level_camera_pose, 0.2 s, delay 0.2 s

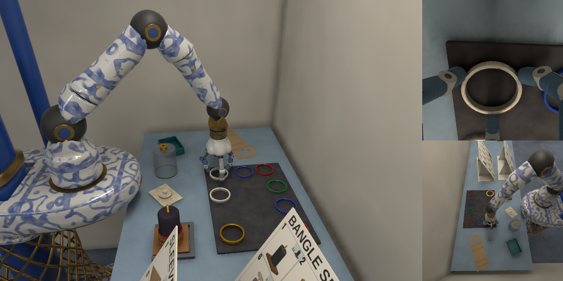R 19 650 901, 1 100 0, 93 -1 -36, 66, tips 0 -42 146, 34 20 146, -36 20 147. Base. Camera 673, -1 50 87, 100 2 0
R505662475501600500593499464066t500500500i500500500m500500500 B500500500

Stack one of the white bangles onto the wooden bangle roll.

R503648472514599505593488464051t500504499i496498499m505498500
